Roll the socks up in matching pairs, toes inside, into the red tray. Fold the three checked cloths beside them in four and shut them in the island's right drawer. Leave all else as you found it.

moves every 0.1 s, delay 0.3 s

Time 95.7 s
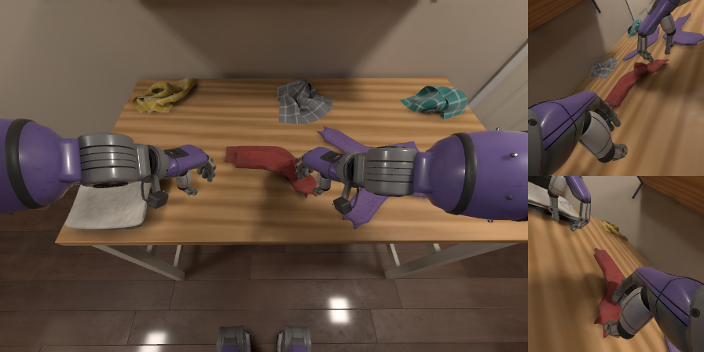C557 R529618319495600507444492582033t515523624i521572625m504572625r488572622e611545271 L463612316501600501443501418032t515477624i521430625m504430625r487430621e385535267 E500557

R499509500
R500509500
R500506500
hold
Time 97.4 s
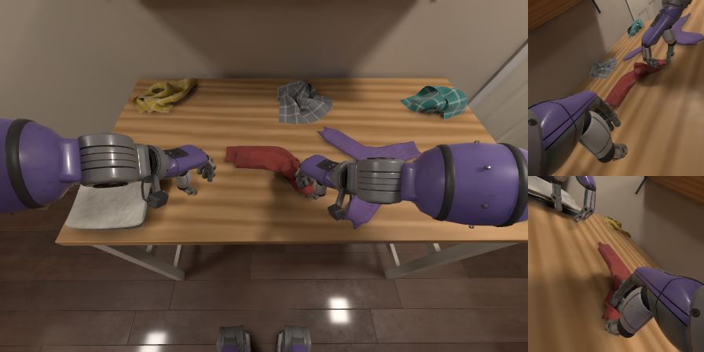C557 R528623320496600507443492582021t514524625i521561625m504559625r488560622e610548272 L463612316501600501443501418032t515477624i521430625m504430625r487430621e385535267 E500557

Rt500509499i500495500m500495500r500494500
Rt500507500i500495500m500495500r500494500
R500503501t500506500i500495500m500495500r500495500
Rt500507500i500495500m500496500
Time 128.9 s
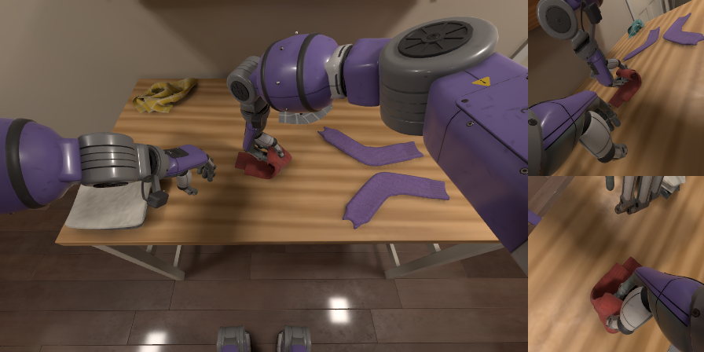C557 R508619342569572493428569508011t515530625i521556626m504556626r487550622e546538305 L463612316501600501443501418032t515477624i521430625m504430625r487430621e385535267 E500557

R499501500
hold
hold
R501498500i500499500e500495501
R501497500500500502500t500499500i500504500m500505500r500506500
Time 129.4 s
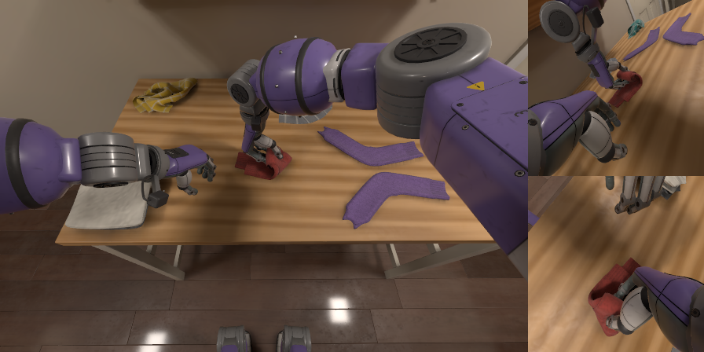C557 R507620341568573493428568508011t515530625i521556626m504556626r487550622e545538305 L463612316501600501443501418032t515477624i521430625m504430625r487430621e385535267 E500557

R499497501501500506500t500492500i500514500m500513500r500517501
R498498501501500511500t500487500i500519500m500518500r500521500
R497498501501500513500t500489500i500516500r501520499
R497498500501500513500m500510500
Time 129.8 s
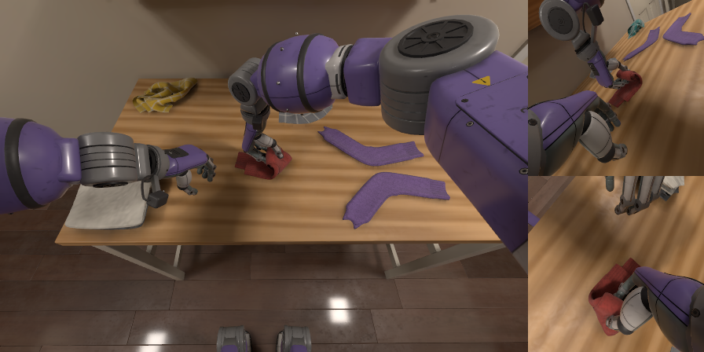C557 R507619342565575493425566508020t515527625i521562626m504562626r487558622e548537305 L463612316501600501443501418032t515477624i521430625m504430625r487430621e385535267 E500557

R496499500501500511500r500506499
R496499500501500509500r500502500
R496499500501500508500
R496499501501501507500
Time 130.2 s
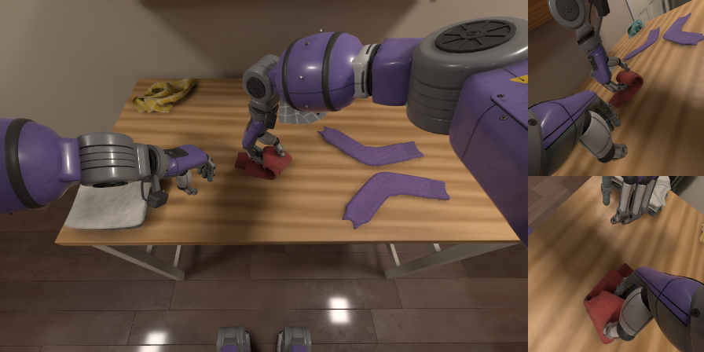C557 R505618342551586495415551509046t515516625i521578626m504577626r488577621e556537305 L463612316501600501443501418032t515477624i521430625m504430625r487430621e385535267 E500557

R496499501500500506500
R496500501500500506500
R496500500500500505500
R496500500501500504500
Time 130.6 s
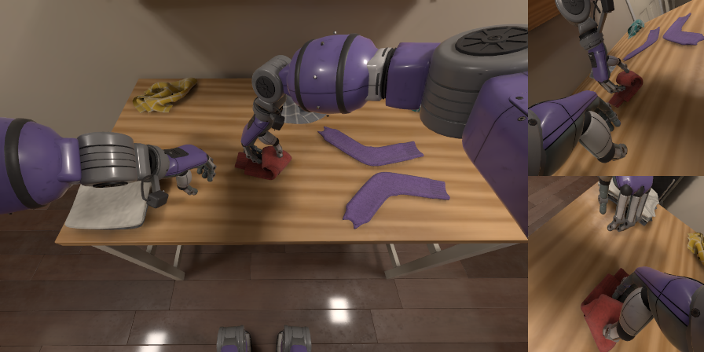C557 R503618342542591496410542510047t515516625i521578626m504578626r488578622e560538304 L463612316501600501443501418032t515477624i521430625m504430625r487430621e385535267 E500557

R497500500
R499500500
hold
hold
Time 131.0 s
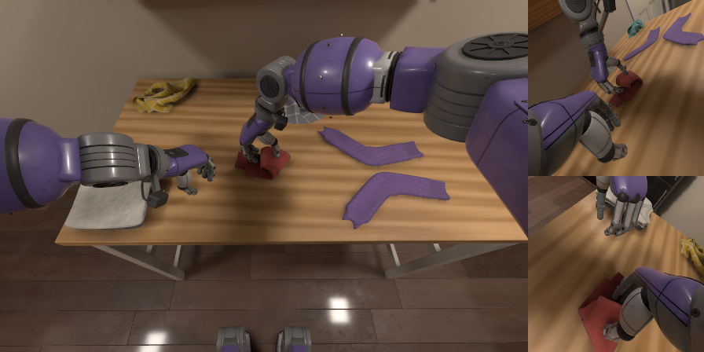C557 R501618342537593496408537510047t515516625i521578626m504578626r488578622e562539304 L463612316501600501443501418032t515477624i521430625m504430625r487430621e385535267 E500557

hold
R502500500499500497500t500507500i500494500m500494500r500494500
R504501501499500495500t500512500i500488500m500488500r500489500
R505501501499500494500t500513500i500487500m500487500r500488500
R505501500500500494500t500506500i500493500m500494500r500493500e492494502
R504501499500500494500t501506499i499496499m500498499r500493500
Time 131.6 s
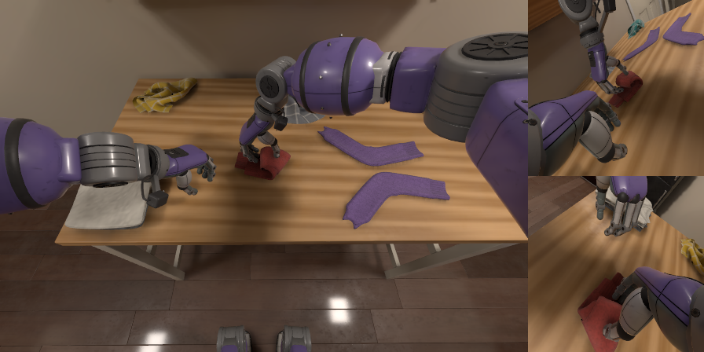C557 R502618342539592496409540510040t515520625i521574626m504575626r488574622e560539304 L463612316501600501443501418032t515477624i521430625m504430625r487430621e385535267 E500557

R503501500499500493500t501510497i499494498m500497498r500493500
R503502500499500492500t501512497i500493498m500496499
R504501500499500490500
R504501499499500488500i500495499
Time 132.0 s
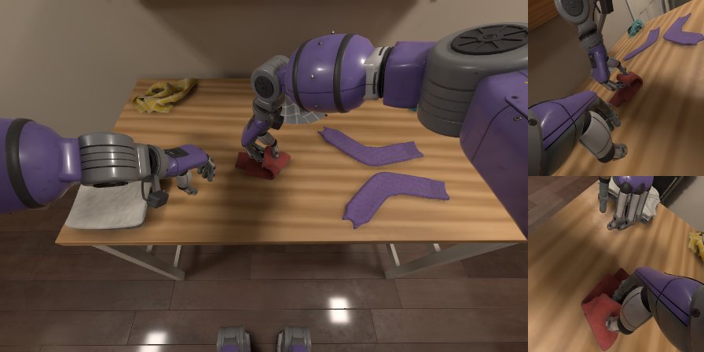C557 R504619342547588495412547510019t515530624i521564625m504565625r488563622e557537305 L463612316501600501443501418032t515477624i521430625m504430625r487430621e385535267 E500557

R503501499499500488500t501507498m500497499r500499500
R503502500499500489500i499494499r500498500
R503501500499500491500t501508498
R502501499m500497500
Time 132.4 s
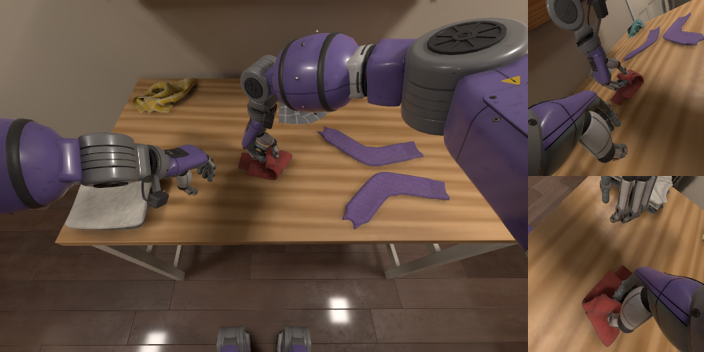C557 R506619342560580494421560509012t515535623i521561625m504563625r488559622e550537305 L463612316500600501443501418032t515477624i521430625m504430625r487430621e385535267 E500557

Ri500494498r500499500
R502500500r500498500
Rt501507498i500495499
Rt501505498i500496499
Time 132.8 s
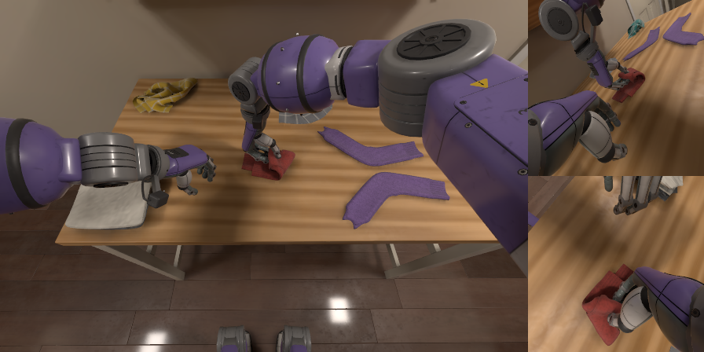C557 R507619342567573493427568508011t515535624i521560625m504561625r488557622e546538305 L463612316501600501443501418032t515477624i521430625m504430625r487430621e385535267 E500557

Rt501504499i500497499
Rt500502500i500498500m500499500
R502500500500500499500
R505499499500500497500t500502500
R507499499499500497500t500503499r500499500
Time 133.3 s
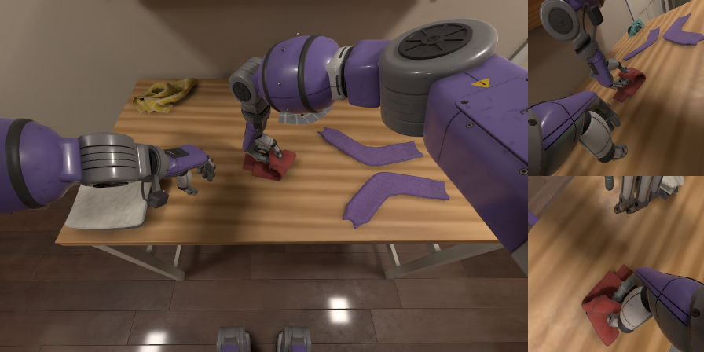C557 R508619342567574493427568508012t515533624i521560625m504560625r488555622e546538305 L463612316501600501443501418032t515477624i521430625m504430625r487430621e385535267 E500557

R507499499499500498500
R506500500r500499500
R506500500t500503500
R506500499t500502500
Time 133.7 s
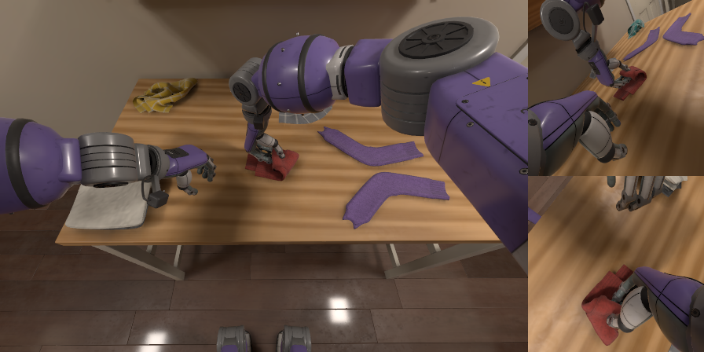C557 R510619342570571492429570508013t515532625i521560626m504560625r488555622e547537305 L463612316501600501443501418032t515477624i521430625m504430625r487430621e385535267 E500557

R505500499
R505501499r500499500
R505501499
hold
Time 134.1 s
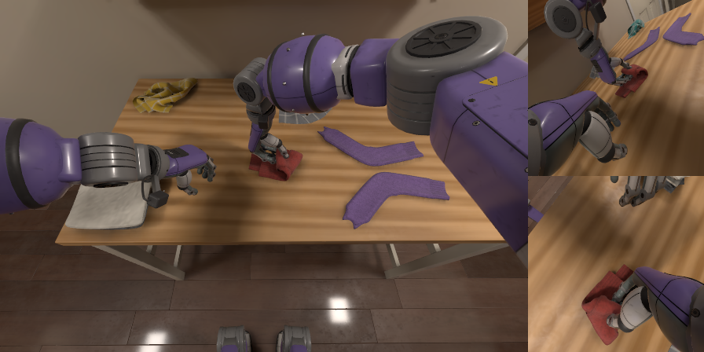C557 R512619341570571492429570507013t515532625i521560626m504560625r488554622e549537305 L463612316501600501443501418032t515477624i521430625m504430625r487430621e385535267 E500557

hold
hold
Rt500501500i500500499m500501500r500502500
R500500501500500502500t500495500i500506500m500506500r499509500
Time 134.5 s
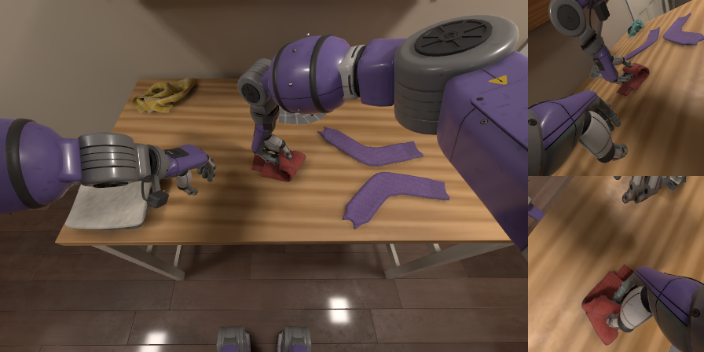C557 R514619341570571492429570508013t515532625i521560626m504560625r488553622e550537305 L463612316501600501443501418032t515477624i521430625m504430625r487430621e385535267 E500557

R498499501501500507500t500489499i500513500m500512500r500517500e511495500
R497498500502500512500t500488499i500513500m500513500r500519500
R497497500502500514500
R497498500501500514500
R496500500501500512500
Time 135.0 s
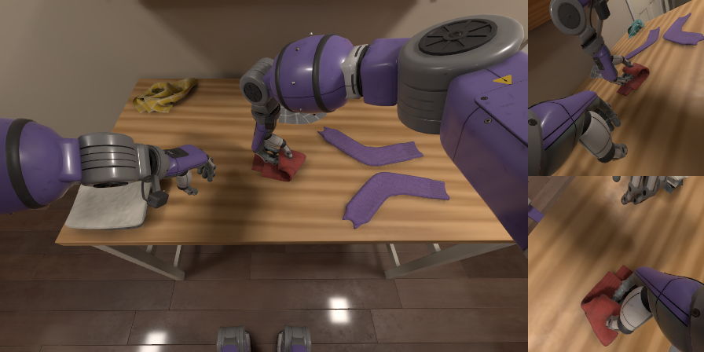C557 R513619341565575493425566508030t515524625i521569626m504569625r487566622e554535305 L463612316501600500443501418032t515477624i521430625m504430625r487430621e385535267 E500557

R496499501501500510500
R496499501501500509500
R496499501501501507500
R496500500500500506500
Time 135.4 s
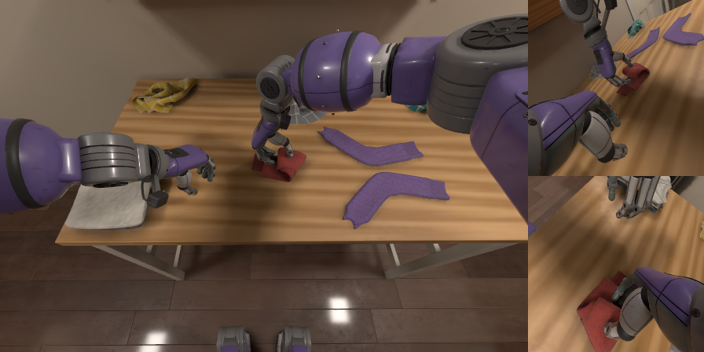C557 R511619341550586495414551509042t514518624i521575625m504575625r487575622e563536304 L463612316501600501443501418032t515477624i521430625m504430625r487430621e385535267 E500557

R497500500500500504500
R498500500500500502500
hold
hold
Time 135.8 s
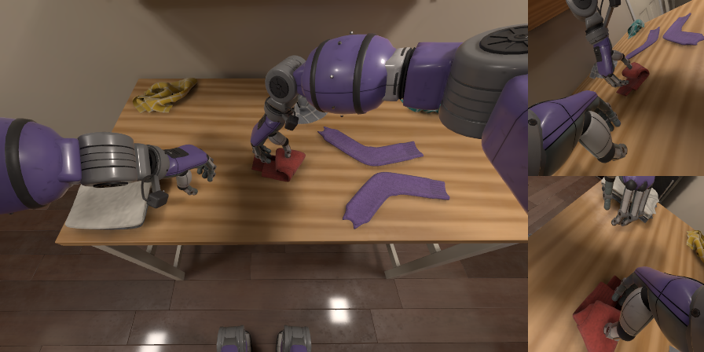C557 R509618342541591495410542510042t514518624i521575625m504575625r487575622e566538303 L463612316501600501443501418032t515477624i521430625m504430625r487430621e385535267 E500557

hold
R500497500501500506500
R499494501502500512500
R500493501502500515500
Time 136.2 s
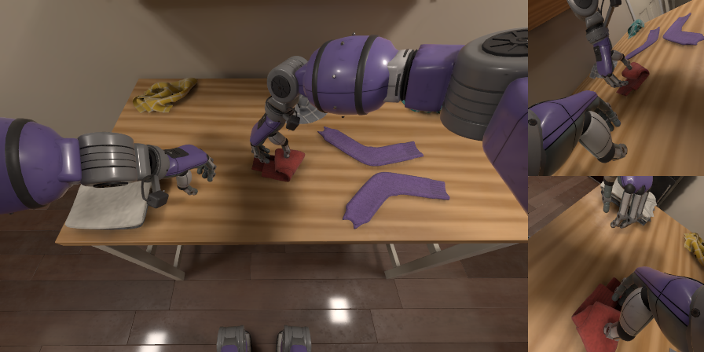C557 R509618342541591495409541510042t514518624i521575625m504575625r487575622e566538303 L463612316501600501443501418032t515477624i521430625m504430625r487430621e385535267 E500557

R499494500501500516500e523505492
R499494500501500516500
R499493501502500515500
R501491501502500514500
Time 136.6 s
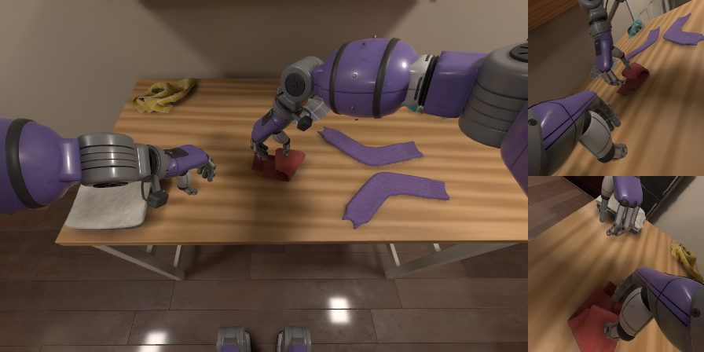C557 R507616342522598498403522511042t514518624i521575625m504575625r487575622e575539300 L463612316501600501443501418032t515477624i521430625m504430625r487430621e385535267 E500557

R502489500501500513500
R503488500501500512500
R503489500501500512500
R503489500501500512500
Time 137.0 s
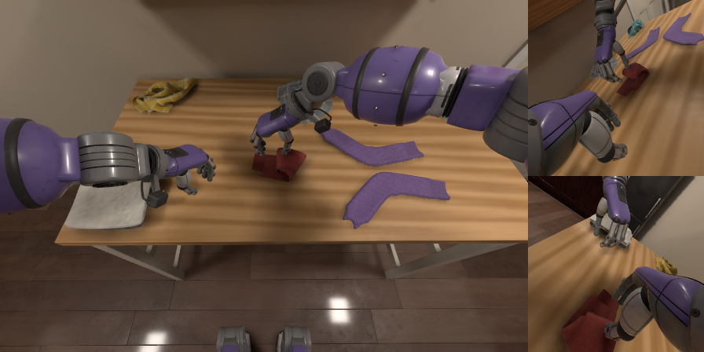C557 R507612342502600500401502511042t514518624i521575625m504575625r487575622e583543296 L463612316501600501443501418032t515477624i521430625m504430625r487430621e385535266 E500557

R504489500501500512500
R511492499501500511500
R520495498501500511500
R525496498501500511500
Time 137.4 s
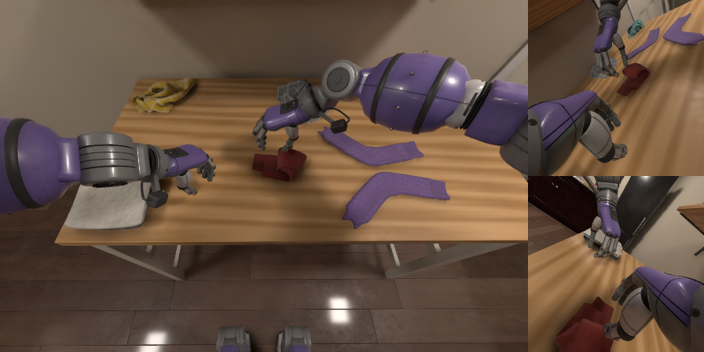C557 R507607342485599502402485511042t514518624i521575625m504575625r487575622e589547291 L463612316501600501443501418032t515477624i521430625m504430625r487430621e385535266 E500557

R526497498501500511500e518510481
R525497499501500511500e516509482
R525497499501500511500e514509483
R525498498501500510500
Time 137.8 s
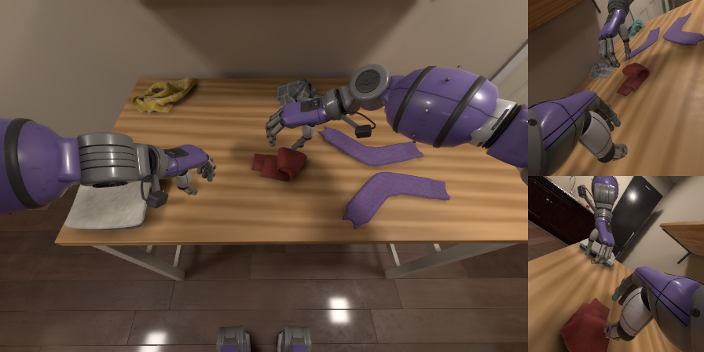C557 R516605342470595504405469510042t514518624i521575625m504575625r487575622e597551284 L463612316501600501443501418032t515477624i521430625m504430625r487430621e385535266 E500557

R523497499501500510500
R514498499
R505500500500500502500
R500500500
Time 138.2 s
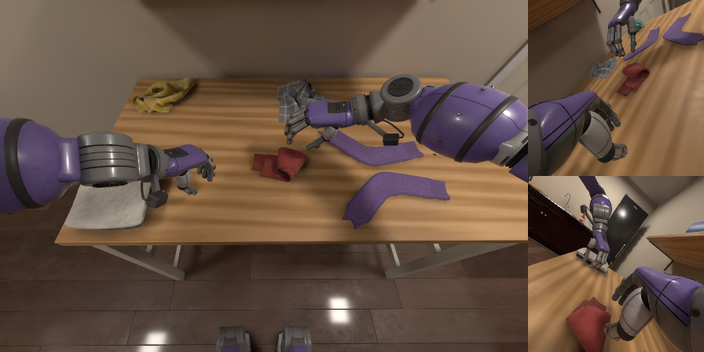C557 R526603341455589505411455510042t514518624i521575625m504575625r487575622e603555277 L463612316501600501443501418032t515477624i521430625m504430625r487430621e385535266 E500557

hold
Rt501500500i500501500
Rt516508501i500511500m500505501r500501500
Rt540526494i502534495m500517503r499512501
Rt550547478i504551484m500551495r498529500
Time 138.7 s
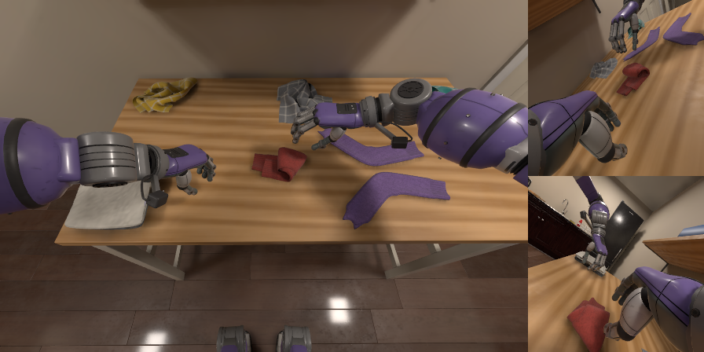C557 R527603341454588506412453510042t515518624i521575625m504575625r487575622e603556276 L463612316501600501443501418032t515477624i521430625m504430625r487430621e385535266 E500557

Rt535560462i504548477m500566479r496556485
Rt500561456i503529481m501551476r496550480
Rt486540470m501524483r498528483
Rt487516489i501508492m500509492r499510491
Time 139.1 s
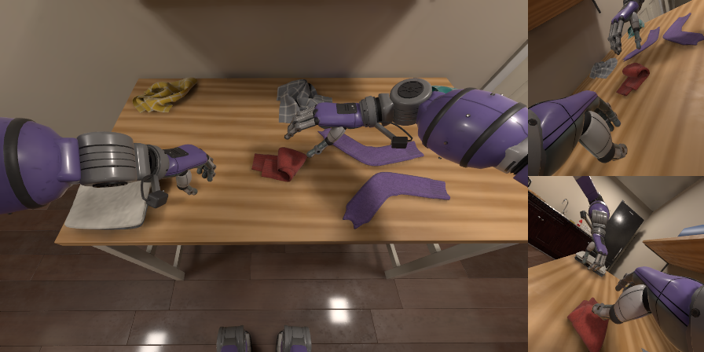C557 R527603341454588505412453510049t565553611i524620616m504614626r486599623e603556276 L463612316501600501443501418032t515477624i521430625m504430625r487430621e385535266 E500557

Rt492504499r500505494
R501502499t496502500m500501498r500506494
R505513496500501501500
R510525493500502502500
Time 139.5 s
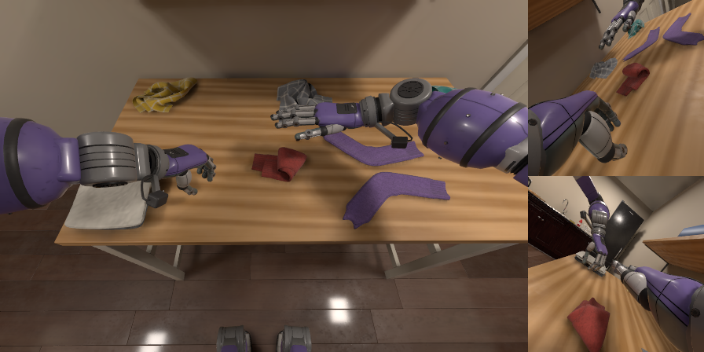C557 R527603341454588505412453510030t559602575i526642599m504653603r483640603e603556276 L463612316501600501443501418032t515477624i521430625m504430625r487430621e385535266 E500557

R513532491500502502500
R513532491500502501500t501500500
R513532490500502501500e500512489
R512532491500503501500e499511490
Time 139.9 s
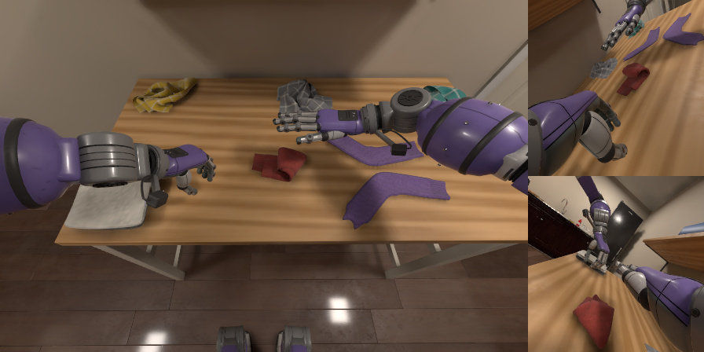C557 R530610339452588506413452511029t555604574i527644597m504653602r483645598e604560273 L463612316501600501443501418032t515477624i521430625m504430625r487430621e385535266 E500557

R508525494e497510494
R502518498t498501500e495509499
R500514500
R500514500
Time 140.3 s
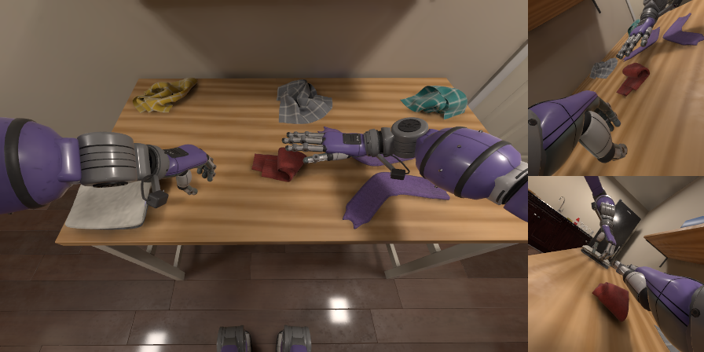C557 R535623336451587508414450514030t557604574i527644597m504653602r483645598e603566269 L463612316501600501443501418032t515477624i521430625m504430625r487430621e385535267 E500557

R500514500t501500500
R500514500e491512499
R500509500e494509498
Rt499500500
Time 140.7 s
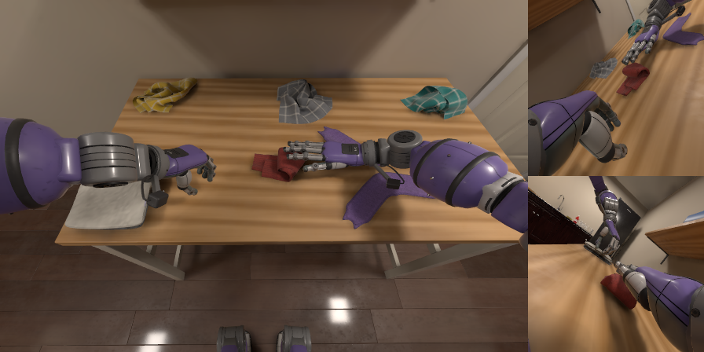C557 R535629335451587508414450514029t555604574i527644597m504653602r483645598e600569269 L463612316501600501443501418032t515477624i521430625m504430625r487430621e385535267 E500557

hold
Rt499500500
R499500500t498501500
R496500501
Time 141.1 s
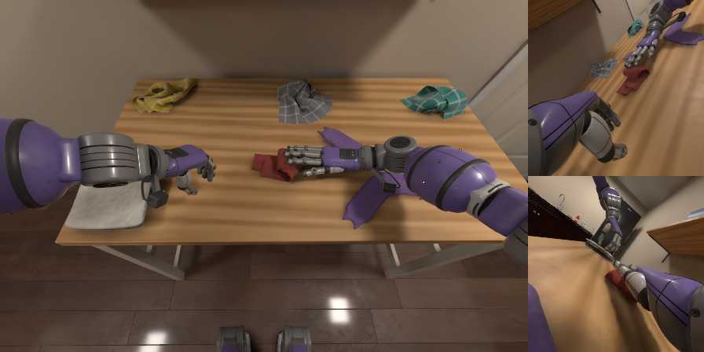C557 R535632335451587508414450514030t557603574i527644597m504653602r483645598e599571269 L463612316501600501443501418032t515477624i521430625m504430625r487430621e385535267 E500557

R493500501
R491500502t501499500
R491500502t501500500
R491501501
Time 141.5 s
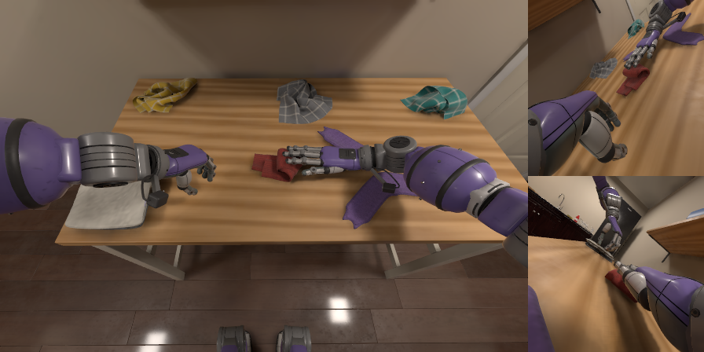C557 R534632336451587508414450514029t555604574i527644597m504653602r483645598e598571269 L463612316501600501443501418032t515477624i521430625m504430625r487430621e385535267 E500557

R491501501
R490500501
R490500502
R491500502
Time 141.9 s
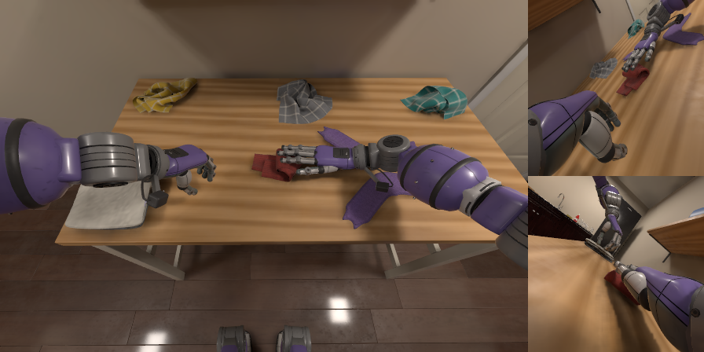C557 R530633336451587508414450514029t556604574i527644597m504653602r483645598e597572270 L463612316501600501443501418032t515477624i521430625m504430625r487430621e385535267 E500557

R491501502
R491500501
R491500501
R491500502
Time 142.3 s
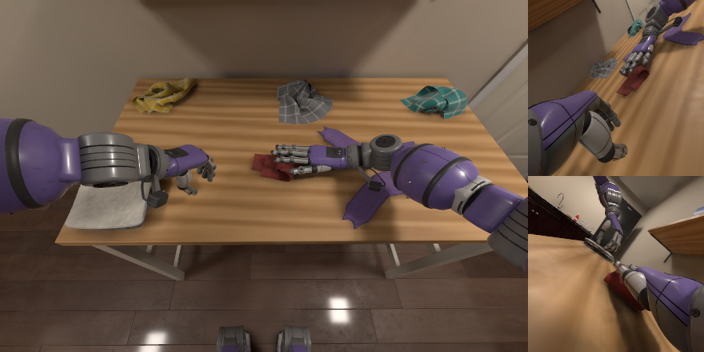C557 R526633337451587508414450514029t556604574i527644597m504653602r483645598e595573271 L463612316501600501443501418032t515477624i521430625m504430625r487430621e385535267 E500557

R491501502
R491501501
R491500501e496499504
R491500502e496499505
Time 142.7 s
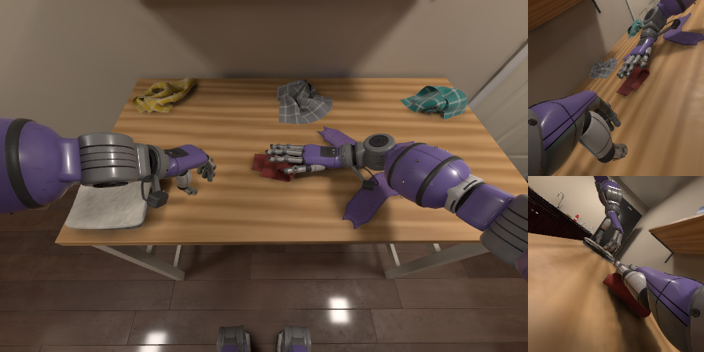C557 R522633337451587508414450514029t556604574i527644597m504653602r483645598e593574272 L463612316501600501443501418032t515477624i521430625m504430625r487430621e385535267 E500557

R492500502e496500504
R495501501e498501502
R498499500
hold
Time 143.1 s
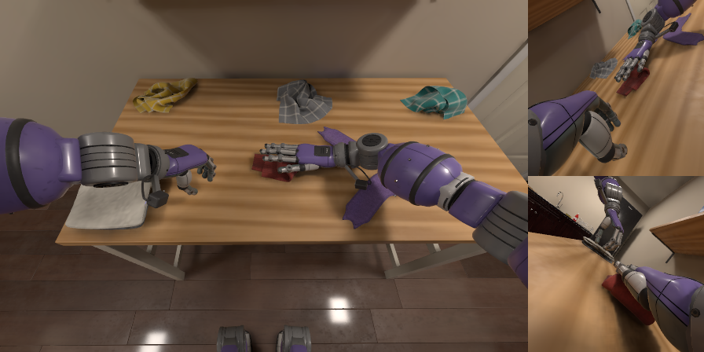C557 R519633338451587508414450514029t556604574i527644597m504653602r483645598e591574274 L463612316501600500443501418032t515477624i521430625m504430625r487430621e385536267 E500557

R500500500
hold
R502500500
R512499498
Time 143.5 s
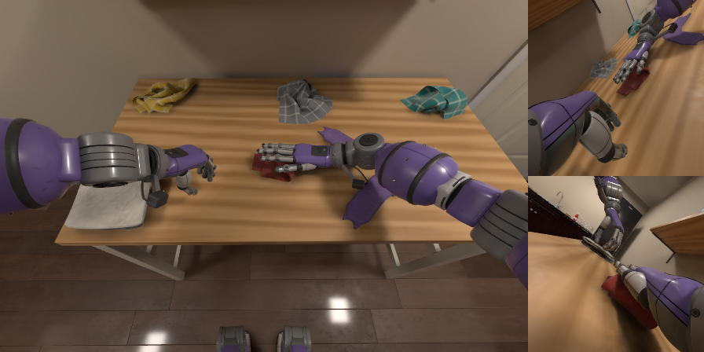C557 R518633338451587508414450514029t556604574i527644597m504653602r483645598e591574274 L463612316501600501443501418032t515477624i521430625m504430625r487430621e385535267 E500557

R523499495
R529499494
R529500493
R529500494
R527500494e511494493
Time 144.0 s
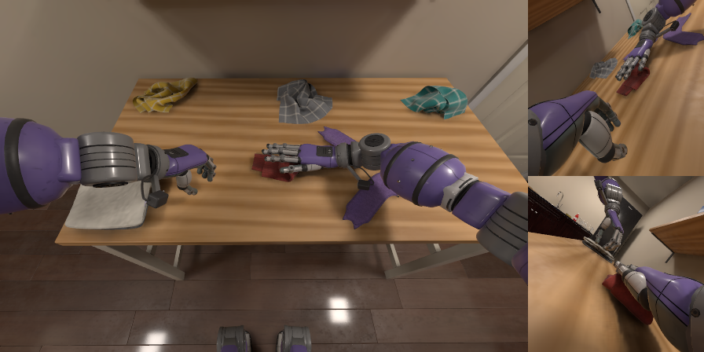C557 R524633337451587508414450514029t556604574i527644597m504653602r483645598e595573271 L463612316501600501443501418032t515477624i521430625m504430625r487430621e385535266 E500557

R517503496e505497497
R506507499e499501500
R500509500
R499507500
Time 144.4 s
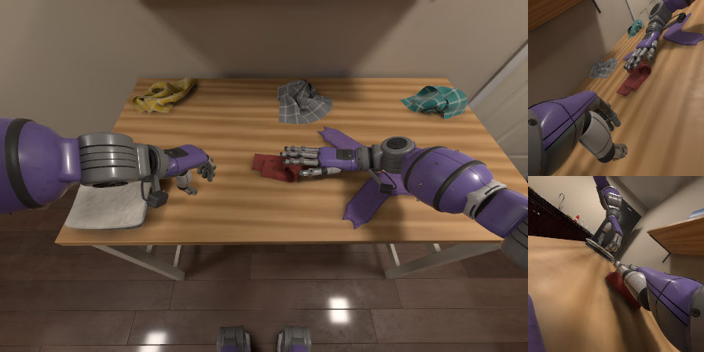C557 R536633334451587508414450514029t556604574i527644597m504653602r483645598e599571268 L463612316501600501443501418032t515477624i521430625m504430625r487430621e385535267 E500557

R500505500
hold
hold
hold
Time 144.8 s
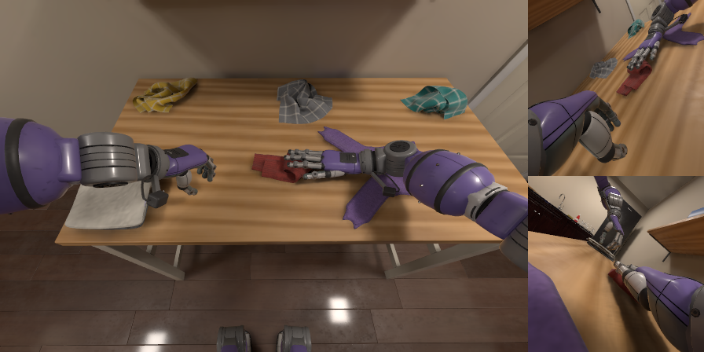C557 R536636334451587508414450514029t556604574i527644597m504653602r483645598e598573268 L463612316501600501443501418032t515477624i521430625m504430625r487430621e385535267 E500557

R497500501
R494500501
R492501501
R492501501
R492501501
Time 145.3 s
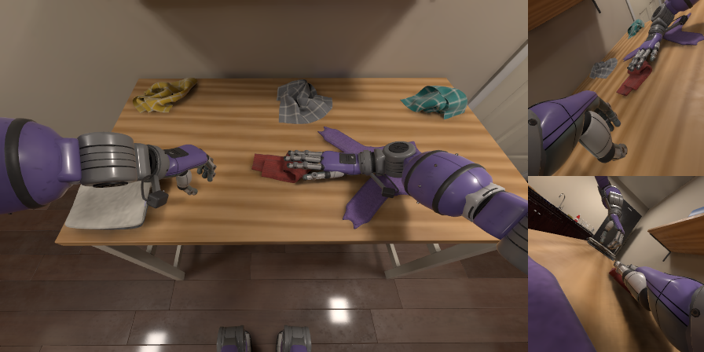C557 R535636335451587508414450514029t556604574i527644596m504653602r483645598e597573269 L463612316501600501443501418032t515477624i521430625m504430625r487430621e385535267 E500557

R493500501
R493501501
R493501502
R492501502
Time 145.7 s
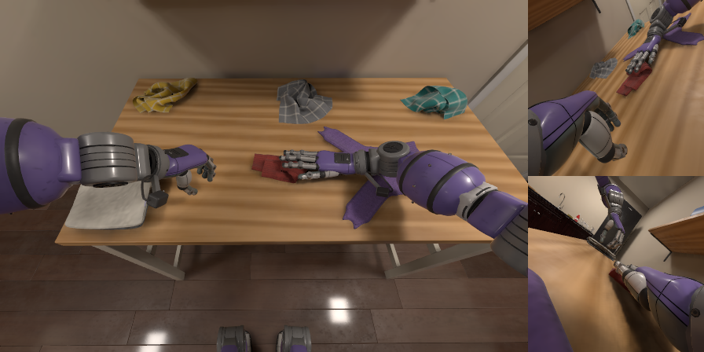C557 R532636335451587508414450514029t556604574i527644596m504653602r483645598e596574269 L463612316501600501443501418032t515477624i521430625m504430625r487430621e385535267 E500557

R492500501
R492501501
R493501501
R493501501
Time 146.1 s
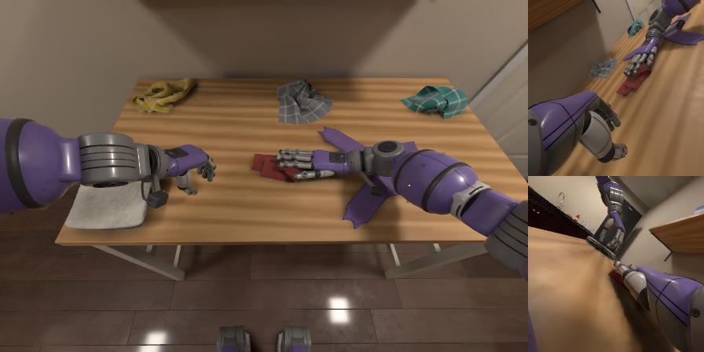C557 R529637336451587508414450514029t556604574i527644596m504653602r483645598e594574270 L463612316501600501443501418032t515477624i521430625m504430625r487430621e385535267 E500557

R493500501
R492501501
R492501501
R492501501
